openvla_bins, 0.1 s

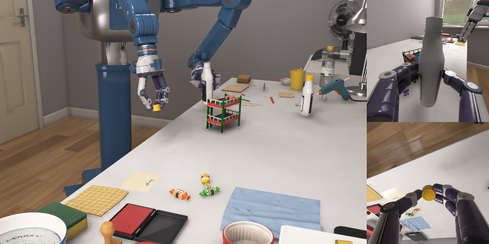R -87 -51 1180, 13 99 11, 62 -16 77, 19, tips 0 -18 145, 12 17 146, -12 19 146. L 93 -142 1499, 14 49 -86, -99 7 -12, 35, tips 0 30 146, 12 -22 146, -12 -22 146. Camera 444, 2 -95 -30

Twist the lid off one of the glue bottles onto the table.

127 141 130 124 139 127 9 128 128 128 128 128 128 128 128 128 143 126 140 127 118 127 41 128 128 128 128 128 128 128 128 128
